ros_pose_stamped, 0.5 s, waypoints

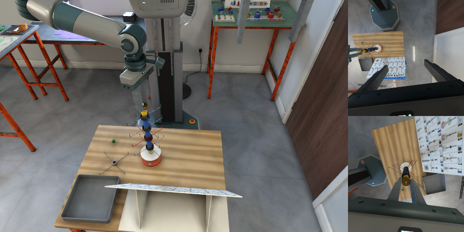R 603 -49 346, 0 -1 -100, 89 -45 0, 29. L 667 319 633, 0 0 -100, 0 100 0, 128. Base. Camera 1226 86 898, -71 -2 -70, 0 100 -3
right_pose: {position: {x: 0.6027, y: -0.0488, z: 0.3455}, orientation: {x: 0.851, y: 0.525, z: -0.002, w: 0.002}}
right_gripper: {position: 0.0288}
left_pose: {position: {x: 0.6671, y: 0.3192, z: 0.6332}, orientation: {x: 0.001, y: -1.000, z: 0.001, w: 0.001}}
left_gripper: {position: 0.1280}
base: {forward: 0.0000, left: 0.0000, turn_left: 0.000}

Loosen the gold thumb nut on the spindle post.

right_pose: {position: {x: 0.6026, y: -0.0481, z: 0.3456}, orientation: {x: 0.852, y: 0.524, z: -0.003, w: 0.002}}
right_gripper: {position: 0.0438}
left_pose: {position: {x: 0.6670, y: 0.3194, z: 0.6332}, orientation: {x: 0.001, y: -1.000, z: 0.000, w: 0.000}}
